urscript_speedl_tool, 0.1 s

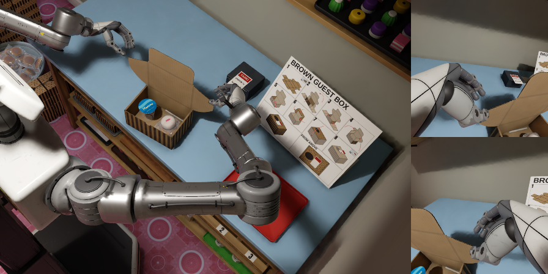R 130 1172 849, -61 70 37, 52 0 85, 28, tips 15 28 134, 25 73 135, 7 73 136, -12 74 131. L -193 1171 1047, 61 70 -37, -51 -1 -86, 27, tips 15 -29 134, 25 -72 135, 6 -73 135, -11 -73 131. Base. Camera 2213, 7 86 50, 100 -8 0

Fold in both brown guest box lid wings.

speedl(in_tool([-0.007, -0.014, 0.118, -0.03, -0.01, -0.03]), a=5) # right
rq_move(186) # right
set_thumb([0.000, 0.000, 0.000]) # right
set_index([0.000, 0.000, 0.000]) # right
set_middle([0.000, 0.000, 0.000]) # right
set_ring([0.000, 0.000, 0.000]) # right
speedl(in_tool([-0.013, 0.012, 0.091, 0.01, 0.50, 0.02]), a=5) # left
rq_move(188) # left
set_thumb([0.000, 0.000, 0.000]) # left
set_index([0.000, 0.000, 0.000]) # left
set_middle([0.000, 0.000, 0.000]) # left
set_ring([0.000, 0.000, 0.000]) # left
set_base([0.000, 0.000, 0.00])
